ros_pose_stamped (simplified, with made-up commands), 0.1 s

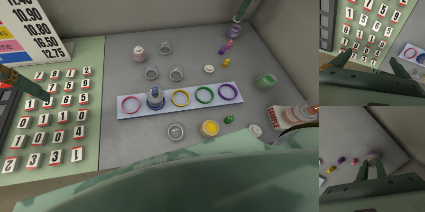R 626 -503 893, 0 0 -100, 72 -69 0, 22. L 389 254 963, 1 0 -100, 1 -100 0, 110. Base. Camera 195 -17 1192, 38 -11 -92, -29 -96 0
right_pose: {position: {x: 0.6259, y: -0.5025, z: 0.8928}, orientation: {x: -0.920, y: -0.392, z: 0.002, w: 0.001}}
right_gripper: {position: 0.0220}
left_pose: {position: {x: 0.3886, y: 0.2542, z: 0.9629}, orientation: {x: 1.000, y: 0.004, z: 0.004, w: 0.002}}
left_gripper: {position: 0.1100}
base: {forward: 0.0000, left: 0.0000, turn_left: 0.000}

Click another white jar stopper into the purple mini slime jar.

right_pose: {position: {x: 0.6221, y: -0.5065, z: 0.8871}, orientation: {x: -0.920, y: -0.392, z: 0.001, w: 0.001}}
right_gripper: {position: 0.0004}
left_pose: {position: {x: 0.3887, y: 0.2543, z: 0.9629}, orientation: {x: 1.000, y: 0.003, z: 0.004, w: 0.002}}
base: {forward: 0.0000, left: -0.0001, turn_left: 0.000}
